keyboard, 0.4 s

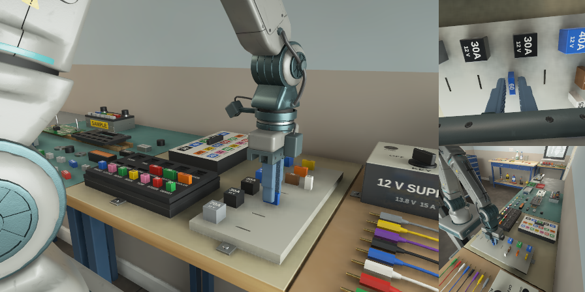R 95 237 498, 0 100 0, 56 0 83, 18. Base. Camera 275, 0 29 96, 100 0 0

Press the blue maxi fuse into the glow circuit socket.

> f1 x18
